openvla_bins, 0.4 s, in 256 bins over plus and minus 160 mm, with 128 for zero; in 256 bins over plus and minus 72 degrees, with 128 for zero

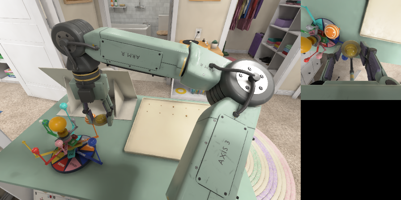R -163 59 454, 0 79 61, 100 -2 2, 51. Base. Camera 531, 0 -79 -61

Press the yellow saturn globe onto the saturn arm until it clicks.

50 127 100 128 128 128 89 128 128 128
